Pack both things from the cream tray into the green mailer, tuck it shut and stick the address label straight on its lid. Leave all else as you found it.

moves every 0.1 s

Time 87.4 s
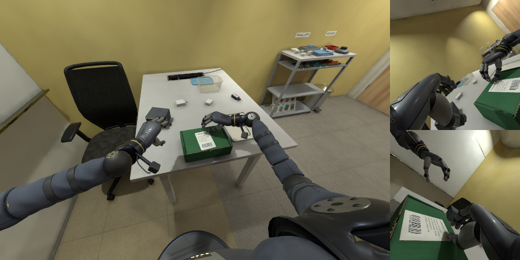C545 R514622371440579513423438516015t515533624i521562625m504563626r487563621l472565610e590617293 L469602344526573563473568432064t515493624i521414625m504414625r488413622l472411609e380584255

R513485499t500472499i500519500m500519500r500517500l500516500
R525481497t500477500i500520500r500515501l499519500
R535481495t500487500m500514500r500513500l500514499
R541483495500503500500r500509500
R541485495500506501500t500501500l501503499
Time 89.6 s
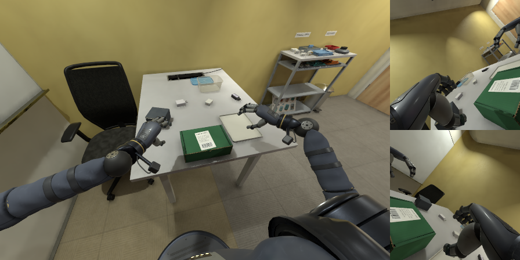C545 R559602366448573544444432547063t515507624i521586625m504586626r487587622l473589609e612612264 L469602344526573563473568432064t515493624i521414625m504414625r488413622l472411609e380584255

done
